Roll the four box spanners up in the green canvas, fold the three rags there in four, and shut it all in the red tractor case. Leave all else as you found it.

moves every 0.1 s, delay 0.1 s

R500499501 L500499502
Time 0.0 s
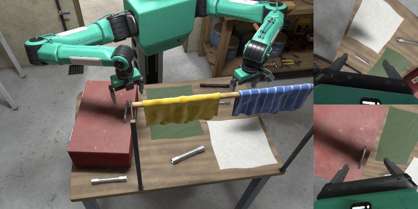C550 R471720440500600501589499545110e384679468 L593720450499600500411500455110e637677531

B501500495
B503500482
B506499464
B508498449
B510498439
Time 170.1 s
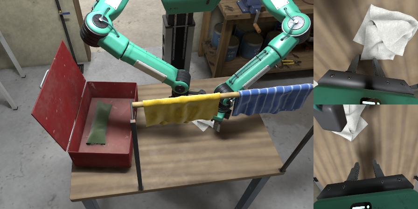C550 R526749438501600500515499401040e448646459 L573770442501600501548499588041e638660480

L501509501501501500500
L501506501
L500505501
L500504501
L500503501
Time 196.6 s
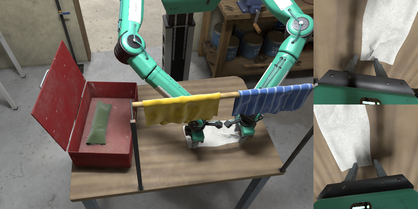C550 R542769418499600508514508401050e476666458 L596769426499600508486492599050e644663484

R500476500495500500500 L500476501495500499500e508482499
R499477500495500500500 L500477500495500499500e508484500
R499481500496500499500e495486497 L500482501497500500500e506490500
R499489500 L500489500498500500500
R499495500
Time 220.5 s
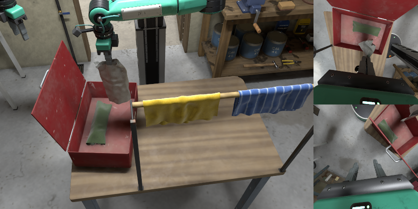C550 R372662467501600500581500441047e337645543 L456680450500600500501500600003e548619468

L500499502500501500500
hold
hold
hold
hold
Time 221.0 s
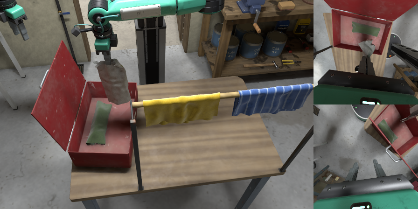C550 R372662467501600500581500441047e337645543 L455680450500600500503500600003e547619468

hold
hold
hold
hold
hold
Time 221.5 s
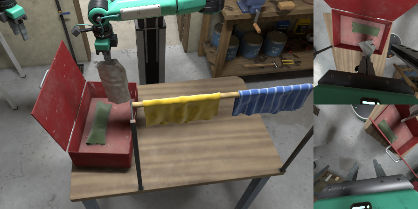C550 R372662467501600500580500441047e337645543 L456680450500600500502500600003e547620468

hold
hold
hold
hold
hold
hold
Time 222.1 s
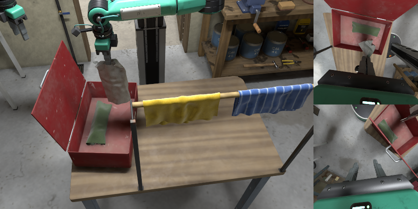C550 R372662467501600500580500441047e337645543 L456680450500600500502500600003e547620468

hold
L501501500
L501504497
L500510494
L500515491
L500519489
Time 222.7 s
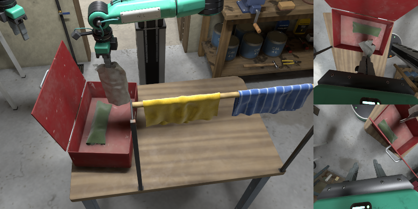C550 R372662467501600500580500441047e337645543 L455683448500600500502500600003e547621467

L500521487
L500522486
L500522486
L500522486
L500522487e490511501
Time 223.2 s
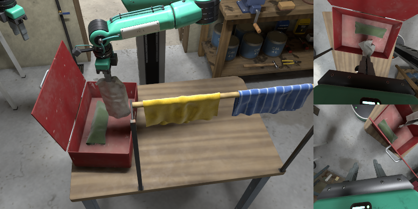C550 R372662467501600500581500441047e337645543 L455695440500600501502499600003e544629467

L500520489e490511501
L500517492
L500514497
L501512501
L501509506
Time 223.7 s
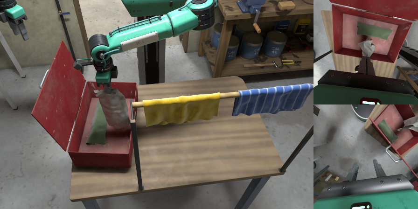C550 R372662467501600500580500441047e337645544 L454705436500600500502500600003e541635467

L502508510
L502509513
L501510515
L501510517
L502511518
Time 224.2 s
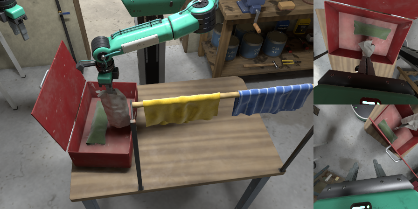C550 R372662467501600500580500441047e337645544 L454711441500600500502500600003e542638467

L502511517e500503500
L501510517
L501510517
L502511517
L502510517
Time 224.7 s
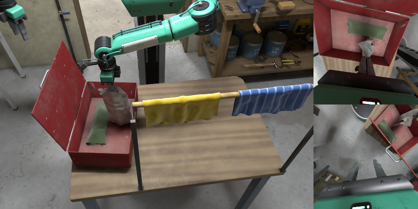C550 R372662467501600500580500441047e337645544 L454717450500600500502500600003e544640467

L502510517
L502510518
L501511518
L501511517
L501511517e496504501
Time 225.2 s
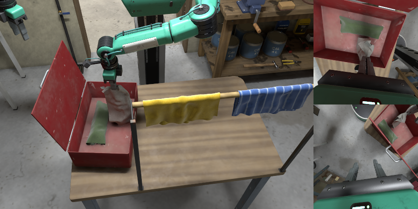C550 R372662467501600500580500441047e337645544 L455723458500600500502500600003e545643467

L501510517
L502511517
L502511518
L501511517
L501512516
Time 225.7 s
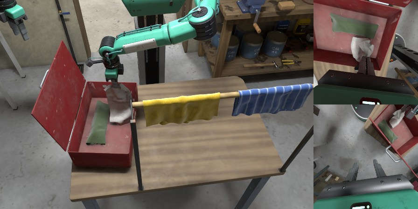C550 R372662467501600500580500441047e337645544 L455729467500600500502500600003e544645467

L502513515
L502513514
L501514514
L501515513e492508502
L501515513
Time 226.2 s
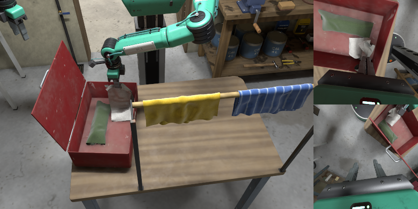C550 R372662467501600500581500441047e337645544 L455737474500600501502499600003e543650468

L501513512
L501512512
L502510510
L502508508e500512502
L501504505e500516503
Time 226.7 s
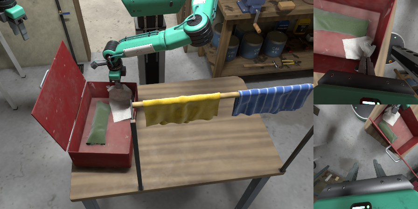C550 R372662467501600500580500441047e337645544 L455744480500600501502499600003e542654469

Le503513502
L501499501
hold
hold
hold
hold
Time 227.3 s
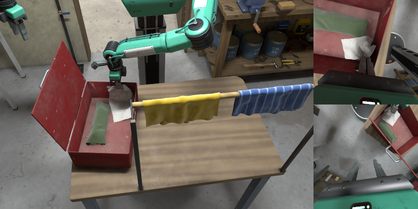C550 R372662467501600500581500441047e337645543 L455745480500600501502499600003e543658469

L501496501
L501492500
L500485498
L500479497
L500474496
L500471496
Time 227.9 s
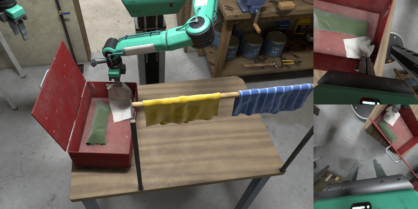C550 R372662467501600500581500441047e337645543 L455739479499600500502500600003e543655468

L500470496
L500470496
L500471497
L500472498
L501473499
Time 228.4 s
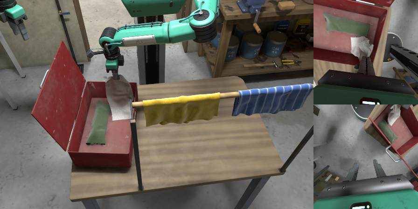C550 R372662467501600500581500441047e337645543 L455724476500600500502500600003e545648467

L501473499e498482499
L501474500e500482499
L500474500e498488500
Re500499499 L501477500e499491500
L501481500
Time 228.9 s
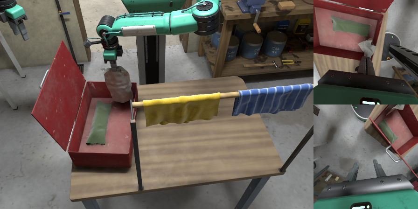C550 R372662467501600500580500441047e337645544 L455710475500600500502500600003e546640466

L502488501
L501491500
L501497501
hold
hold
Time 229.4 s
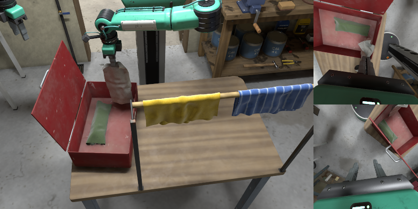C550 R372662467501600500580500441047e337645544 L455704475500600500502500600003e547637466

hold
hold
hold
hold
hold
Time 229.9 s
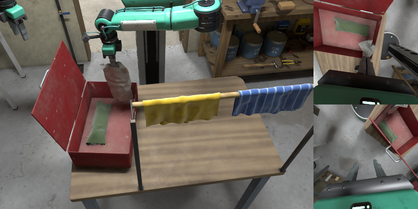C550 R372662467501600500580500441047e337645544 L455704475500600500502500600003e547637466

hold
hold
hold
hold
hold
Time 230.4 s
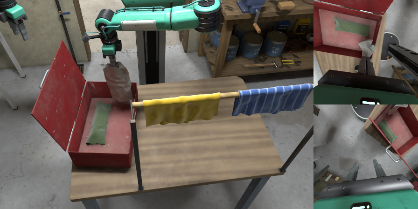C550 R372662467501600500580500441047e337645544 L455704475500600500502500600003e547637466

hold
hold
hold
hold
hold
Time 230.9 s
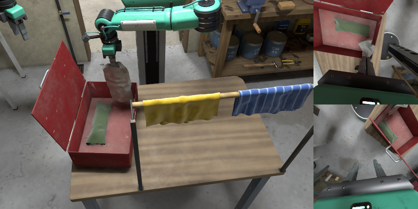C550 R372662467501600500580500441047e337645544 L455704475500600500502500600003e547637466

hold
hold
hold
hold
hold
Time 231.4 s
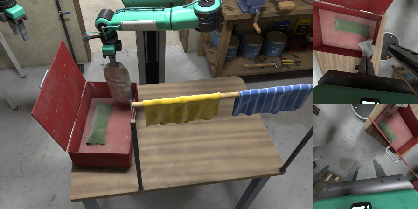C550 R372662467501600500580500441047e337645544 L455704475500600500502500600003e547637466

hold
hold
hold
hold
hold
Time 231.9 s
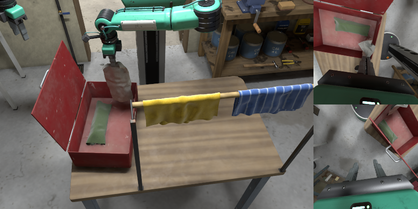C550 R372662467501600500580500441047e337645544 L455704475500600500502500600003e547637466

hold
hold
hold
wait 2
L500500502
L500501503
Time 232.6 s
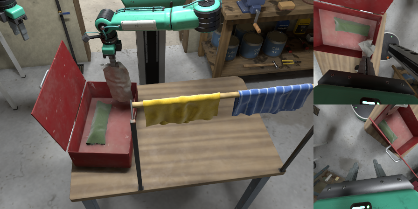C550 R372662467501600500580500441047e337645544 L455704475500600500502500600003e547637466

L500504505
L499507507
L498509507
L498510506
L499511504
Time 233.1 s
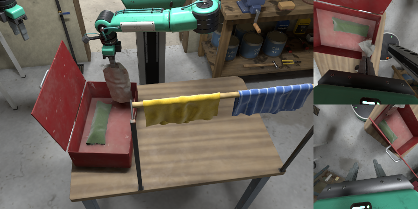C550 R372662467501600500580500441047e337645544 L454707477500600500502500600003e545638466

L499511501
L500512496
L501512492
L501512490
L501512490
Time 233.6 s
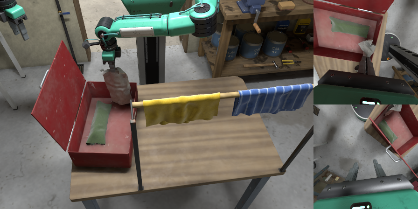C550 R372662467501600500580500441047e337645544 L453714476500600501502499600003e544642467

L501513488
L501513487
L500512486
L500512487e496503501
L501512487e495503501
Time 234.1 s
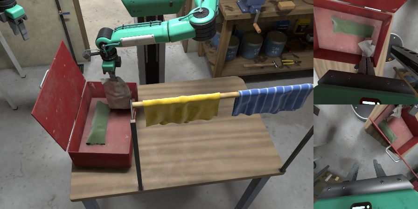C550 R372662467501600500581500441047e337645544 L453721468500600501502499600003e544647467

L501512486e496508502
L500512487
L501512487
L501513487
L501512486
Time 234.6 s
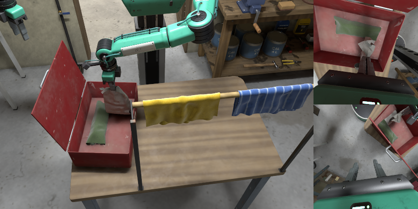C550 R372662467500600500581500441047e337644544 L453729461500600501502499600003e543650468

L500511486
L500511487
L500511487
L501511486
L501512486
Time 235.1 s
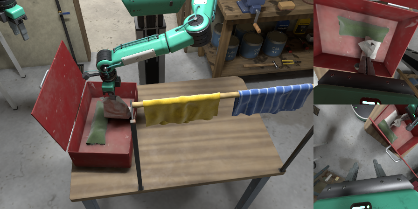C550 R372662467501600500580500441047e337645544 L452736453500600501502499600003e541655469

L501512486
L501511486
L500511487
L500510489
L501508491
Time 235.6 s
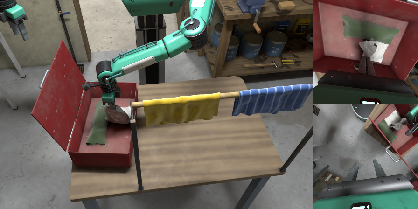C550 R372662467501600500581500441047e337645544 L452742445500600501502499600003e538659471

L501505494
L501502497
L501500499
hold
hold
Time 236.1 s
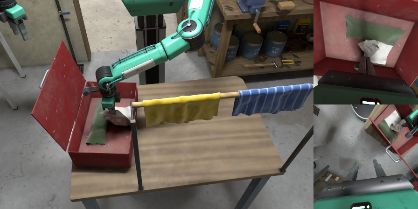C550 R372662467501600500581500441047e337645544 L452746441500600500502500600003e536661472

hold
hold
L501499503e495498499
L501500506
L502502510501500500500
L502504513502501500500
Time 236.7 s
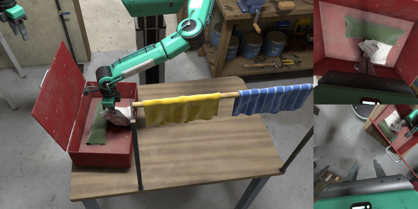C550 R372662467501600500580500441047e337645544 L452746442500600500502500600003e536661471

L503505516503500500500
L503506518503500500500
L503508518503500500500
L503509517503500500500
L503510517504500500500
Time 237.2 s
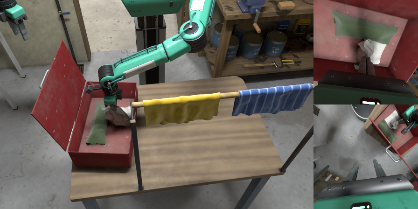C550 R372662467501600500581500441047e337645544 L453750451500600506502494600003e538664471

L502511516504500500500
L502512515504500499500
L502513514504500500500e496508504
L502513513503500500500
L502512512503500500500
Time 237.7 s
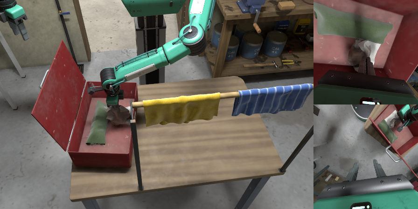C550 R372662467501600500580500441047e337645544 L454756458500599513502487599003e538668473

L502512511503501500500
L502511509503501500500
L501511508502500500500
L501511508502500500500
L501511508502500500500
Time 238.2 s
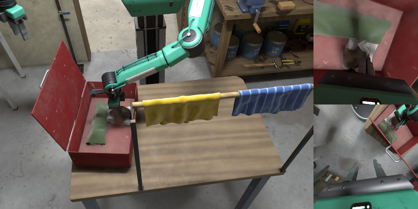C550 R372662467501600500580500441047e337645544 L454763463501598518503482598003e538673475

L501509507502500500500
L501507506502500500500
L501504504
L501502503
hold
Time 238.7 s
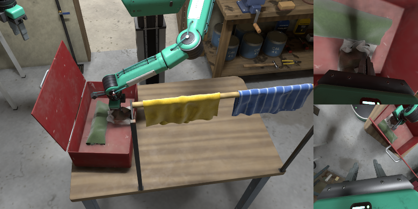C550 R372662467501600500580500441047e337645544 L454768465501598521503479598003e537677477

hold
hold
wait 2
L501498503500500500510
L501498505500500500519
L501497506
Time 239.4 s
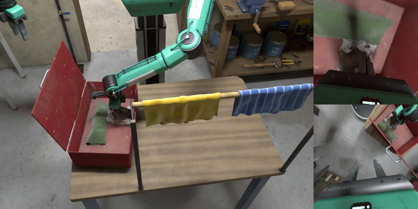C550 R372662467501600500580500441047e337645544 L454768466501598521502479598003e537677477

L501497506500500501509
L501497507
L501497507500500500509
L501497506
L501497506
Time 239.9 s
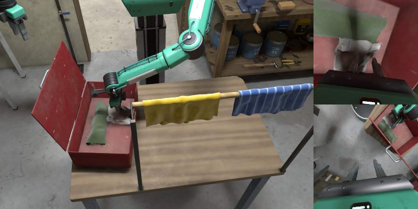C550 R372662467501600500580500441047e337645544 L454767469500598521503479598040e538677476

hold
hold
L501499501
hold
hold
L501495501499500500500
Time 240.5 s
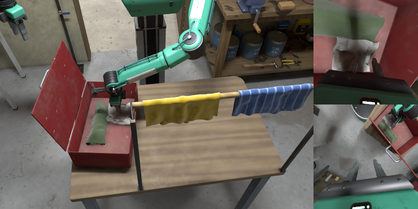C550 R372662467501600500580500441047e337645544 L454766470501598521503479598040e539677476

L501491501498500500500e499492496
L501484500497500500500e501487494
L501478499496500500500e503484493
L502473497495500500500
L502470496494500500500
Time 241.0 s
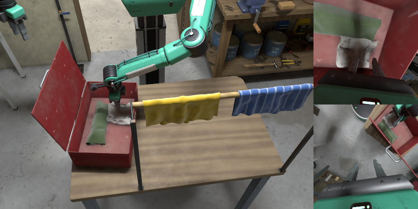C550 R372662467501600500580500441047e337645544 L454759469501599516503484599040e540672474

L503466493494500501500
L504464490495500501500
L505464489495500500500e505473492
L505465490494500500500e504473493
L504469492495500500500
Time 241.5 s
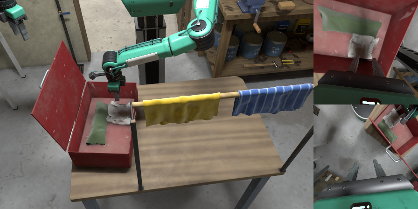C550 R372662467501600500580500441047e337645544 L456741464500600505503495600040e545659469

L503474494496500500500
L502483496
L502492499
hold
hold
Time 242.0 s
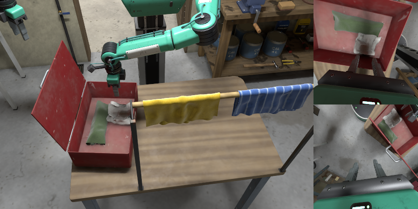C550 R372662467501600500580500441047e337645544 L457732461500600501503499600040e547652467

hold
R503498501 L503496500
R505496499500501500500 L506491500
R508494497500503500500 L510484500499499500500
R511493495500504500500 L514477499500499500504
R514491492500505500500 L520470498500498500500
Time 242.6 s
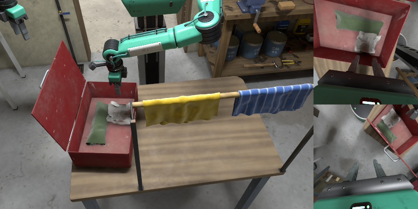C550 R374661466501600501579500438047e337644542 L460727461500600500502500600040e549650467

R517488490500506500500 L524463498500498500500e523475496
R519487489500507500500e502486479 L527457498500498500500
R521486488499508500500 L529453497500498500504
R522485487499508500500 L531451496500497500500
R523487487500508500500 L532454496501497500500
